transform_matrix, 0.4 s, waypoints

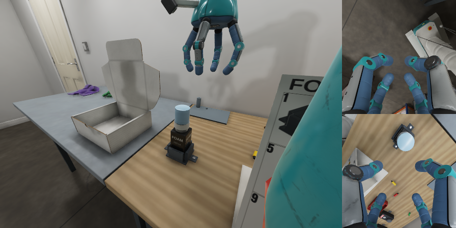R 276 -322 271, 0 1 -100, 13 -99 -1, 70, tips 0 -42 124, 41 0 123, 0 42 123, -41 0 124. L 420 200 258, -1 0 -100, 16 -99 0, 30, tips 0 21 123, 21 0 123, 0 -22 123, -21 0 123. Base. Head -46 26. Camera 140 -66 291, 63 -64 -44, -72 -70 0
right matrix: 0.992 0.126 0.003 0.276 0.126 -0.992 0.006 -0.322 0.003 -0.006 -1.000 0.271; gripper: 0.070; thumb: 0.000 -0.042 0.124; index: 0.041 0.000 0.123; middle: 0.000 0.042 0.123; ring: -0.041 0.000 0.124
left matrix: 0.987 0.162 -0.006 0.420 0.162 -0.987 0.002 0.200 -0.006 -0.002 -1.000 0.258; gripper: 0.030; thumb: 0.000 0.021 0.123; index: 0.021 0.000 0.123; middle: 0.000 -0.022 0.123; ring: -0.021 0.000 0.123
base: 0.000 0.000 0.000
head: -0.798 0.459

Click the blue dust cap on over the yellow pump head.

done
